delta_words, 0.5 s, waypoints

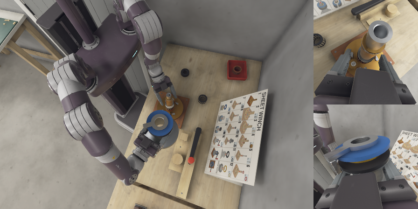R -59 714 192, 56 7 83, 83 -1 -56, 74. L -34 906 392, 31 74 -60, -89 0 -46, 74. Base. Camera 1033, -10 92 37, 99 11 0

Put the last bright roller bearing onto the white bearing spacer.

R left 1 up 3 away 1 tipaway 0 close 9 L right 35 up 17 away 60 tipaway 3 ccw 10 tipleft 1 B500500500
